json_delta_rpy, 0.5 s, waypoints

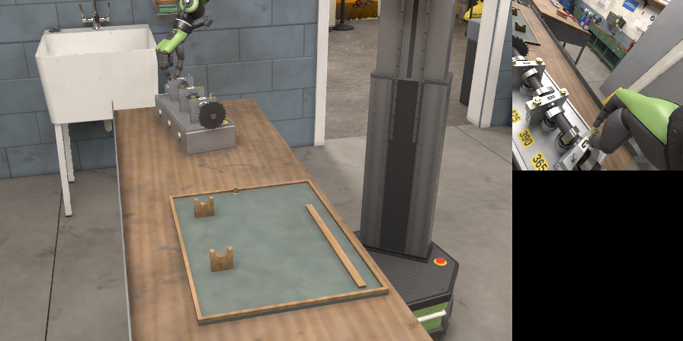R 372 -664 1018, 1 0 -100, 93 -37 1, 8, tips 15 31 124, 17 62 125, 7 45 70, -10 42 62. Base. Camera 1962 348 1562, -82 -37 -43, -41 91 -1

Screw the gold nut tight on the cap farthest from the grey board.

{"arm": {"position": {"x": 0.0, "y": 0.2, "z": 0.2}, "grip": 0.00, "thumb": {"thumb_x": -4.7, "thumb_y": 12.9, "thumb_z": -0.9}, "index": {"index_x": 5.4, "index_y": -12.5, "index_z": -1.8}, "middle": {"middle_x": 0.0, "middle_y": -0.1, "middle_z": -0.9}, "ring": {"ring_x": 0.0, "ring_y": 0.0, "ring_z": 0.1}}}
